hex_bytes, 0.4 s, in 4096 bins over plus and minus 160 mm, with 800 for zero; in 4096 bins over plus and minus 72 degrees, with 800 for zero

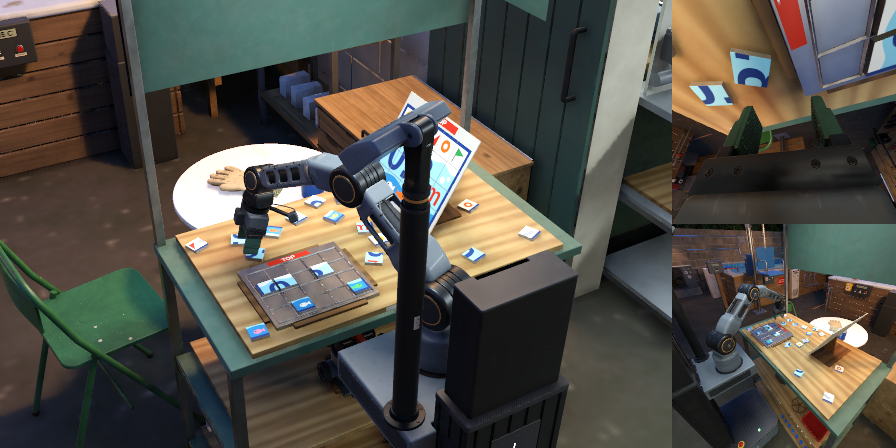R -235 1325 1834, -24 97 -8, 27 -1 -96, 62. Base. Camera 1419, 0 57 82, 100 1 0

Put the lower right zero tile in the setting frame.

7903C98B484F6EE8C7571800800800
